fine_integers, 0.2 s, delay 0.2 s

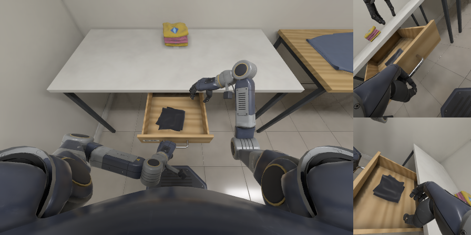R 488 -117 864, 3 8 -100, 35 93 9, 47, tips 15 16 125, 21 78 125, 4 78 125, -12 78 121, -28 80 110. L 245 29 711, 3 -1 -100, -94 33 -3, 0, tips 15 -41 123, 17 -53 125, 7 -44 68, -10 -42 60, -22 -41 54. Base. Head 0 60. Camera 99 0 1346, 50 0 -87, 0 -100 0
48823,-11714,86371,5499,30748,1363,4739,1489,1552,12454,2119,7801,12537,413,7783,12542,-1244,7818,12119,-2757,7991,10962,24536,2885,71069,-18107,25514,-396,0,1470,-4102,12308,1679,-5270,12539,663,-4406,6779,-1035,-4151,6047,-2154,-4075,5443,0,0,0,-15,10483

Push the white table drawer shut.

48826,-11734,86365,5498,30747,1357,4737,1540,1518,12418,2117,7795,12540,417,7833,12540,-1240,7758,12142,-2763,8006,10961,27163,2890,71076,-18127,25199,-817,0,1498,-4426,12194,1765,-4927,12426,665,-4406,6790,-1056,-4180,6055,-2091,-4088,5397,-5,2,0,-3,10463
